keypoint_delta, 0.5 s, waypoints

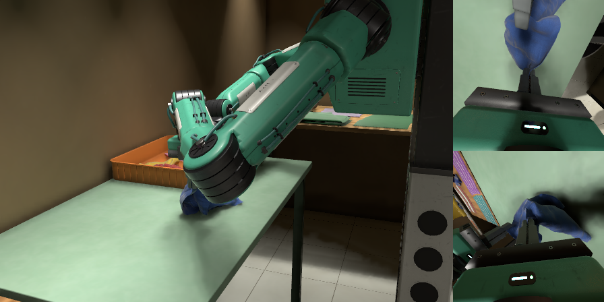R -79 377 1186, -25 74 -63, 34 67 66, 2. L -90 374 1089, 2 100 7, 93 0 -37, 2. Base. Camera 489, 0 26 97, 100 1 0

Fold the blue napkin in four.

R480540468495490493497497497 L480534465500500497492499501 B501500500
